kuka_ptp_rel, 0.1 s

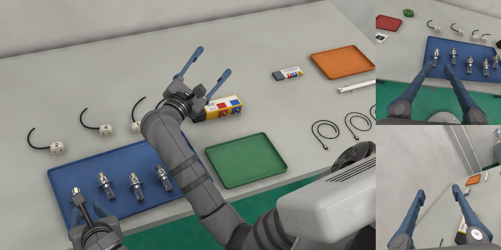R joints 20 -7 14 103 55 86 59, 483 -533 254, -1 -99 12, -92 -4 -39, 77. L joints 46 24 -70 113 38 -72 67, 545 -77 88, 62 -51 -60, -60 -80 5, 31. Camera 114 359 1056, 29 -61 -74, -86 -50 8

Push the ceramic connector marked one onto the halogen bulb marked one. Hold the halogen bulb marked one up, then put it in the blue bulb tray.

R: PTP_REL {A1 -4.35, A2 3.14, A3 -1.13, A4 2.13, A5 1.31, A6 -6.13, A7 -3.80}
R: GRIP(69.2)
L: PTP_REL {A1 -1.64, A2 -0.46, A3 0.46, A4 -2.32, A5 -6.12, A6 5.66, A7 -0.50}
